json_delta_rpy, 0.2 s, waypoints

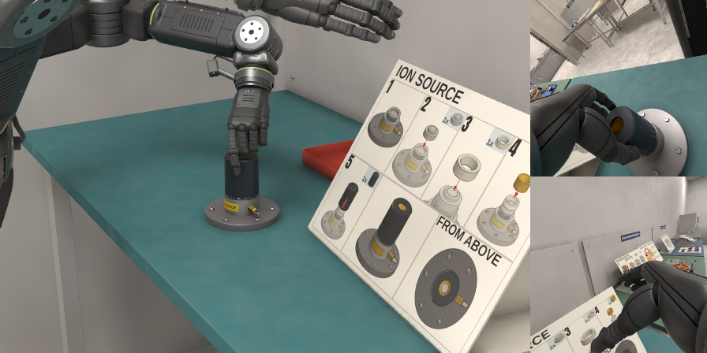R 514 -286 388, 80 16 -58, 36 -90 24, 81, tips 13 -10 103, 18 89 104, 3 90 105, -11 90 102, -24 88 86. L 500 63 97, 0 -1 -100, 53 85 -1, 36, tips 13 -6 104, 13 -72 105, 5 -38 53, -9 -36 47, -18 -35 43. Base. Camera 47 -1139 575, 35 86 -37, 92 -38 0

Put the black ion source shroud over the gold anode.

{"right": {"position": {"x": 0.1, "y": 0.1, "z": 0.0}}, "left": {"position": {"x": 0.5, "y": 0.1, "z": -0.7}, "rotation": {"roll": 0.0, "pitch": 0.1, "yaw": 12.4}, "grip": 0.46, "thumb": {"thumb_x": -0.2, "thumb_y": 0.2, "thumb_z": 0.0}, "index": {"index_x": 0.1, "index_y": -1.9, "index_z": 0.0}, "middle": {"middle_x": 0.0, "middle_y": -0.1, "middle_z": 0.0}, "ring": {"ring_x": -0.2, "ring_y": -0.3, "ring_z": -0.1}, "little": {"little_x": 0.6, "little_y": 0.8, "little_z": 0.6}}, "base": {"forward": 0.0, "left": -0.1, "turn_left": 0.0}}
